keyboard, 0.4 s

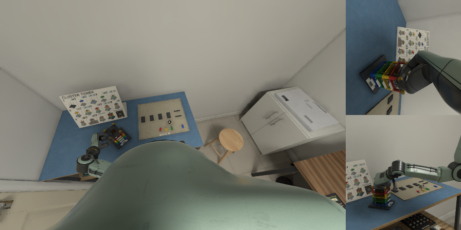R -445 784 293, 41 70 58, -81 -1 59, 2, tips 19 39 149, 23 69 150, 8 52 79, -13 50 71. Base. Camera 941, 0 85 53, 100 0 0

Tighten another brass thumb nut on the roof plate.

> r1 e5 x2 middle 0 1 -1 ring 0 1 -1
